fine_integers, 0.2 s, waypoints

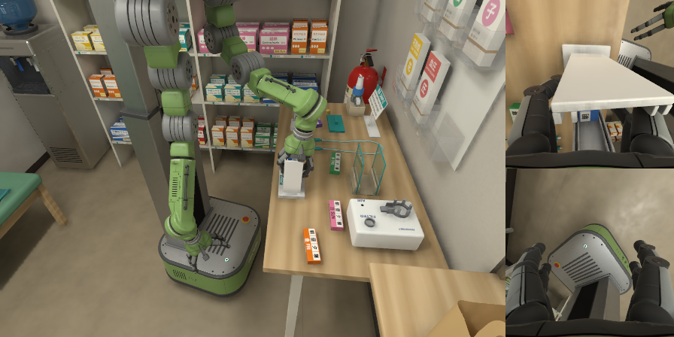R 161 -272 516, 17 23 -96, -58 -76 -29, 126, tips 18 -74 147, 18 74 147, -18 74 147, -18 -74 147. L 413 -62 832, -13 -3 -99, -96 -25 13, 36, tips 18 26 146, 18 -26 146, -18 -26 146, -18 26 146. Base. Camera 559 -811 1508, -27 70 -66, 94 34 -3
16052,-27170,51559,-27132,9096,-1274,12610,1842,-7389,14665,1842,7373,14670,-1842,7373,14670,-1842,-7371,14671,41300,-6210,83236,24027,-18566,-1227,3633,1846,2632,14628,1842,-2601,14591,-1842,-2636,14591,-1842,2579,14635,0,0,0

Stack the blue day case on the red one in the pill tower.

16053,-27181,51556,-27131,9093,-1278,12610,1842,-7381,14669,1842,7362,14675,-1842,7362,14675,-1842,-7362,14675,41334,-6188,84174,24024,-18560,-1229,3721,1846,2679,14621,1842,-2666,14586,-1842,-2703,14588,-1842,2627,14632,-1,-1,0
